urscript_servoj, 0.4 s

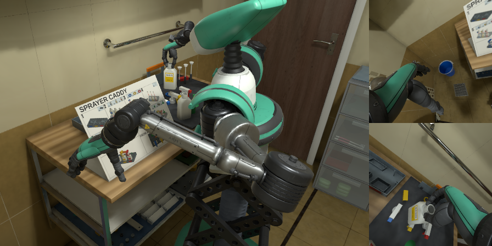R joints 118 105 -94 121 70 -78 40, 413 -472 236, -2 0 -100, 92 -40 -2, 19, tips 16 28 124, 24 61 125, 6 63 125, -10 41 57, -22 41 52. L joints 91 130 -62 133 105 -67 7, 302 438 282, -1 0 -100, -100 0 1, 96, tips 15 12 123, 21 -106 124, 4 -106 125, -12 -107 122, -28 -104 102. Torso joints 242. Base. Camera -43 959 797, 21 -83 -52, -96 -27 4
servoj([2.0511, 1.8241, -1.6441, 2.1187, 1.2259, -1.3643, 0.6966]) # right
rq_move(206) # right
set_thumb([0.016, 0.028, 0.124]) # right
set_index([0.024, 0.061, 0.125]) # right
set_middle([0.006, 0.063, 0.125]) # right
set_ring([-0.010, 0.041, 0.057]) # right
set_little([-0.022, 0.041, 0.052]) # right
servoj([1.5797, 2.2752, -1.0798, 2.3285, 1.8365, -1.1670, 0.1154]) # left
rq_move(0) # left
set_thumb([0.015, 0.012, 0.123]) # left
set_index([0.021, -0.106, 0.124]) # left
set_middle([0.004, -0.106, 0.125]) # left
set_ring([-0.012, -0.107, 0.122]) # left
set_little([-0.028, -0.104, 0.102]) # left
set_torso([0.242])
set_base([0.000, 0.000, 0.0000])

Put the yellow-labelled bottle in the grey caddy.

servoj([1.9815, 1.6260, -1.6856, 2.0576, 1.3381, -1.1644, 0.5116]) # right
rq_move(245) # right
set_thumb([0.017, 0.049, 0.117]) # right
set_index([0.022, 0.051, 0.121]) # right
set_middle([0.006, 0.051, 0.120]) # right
set_ring([-0.011, 0.042, 0.057]) # right
set_little([-0.022, 0.042, 0.051]) # right
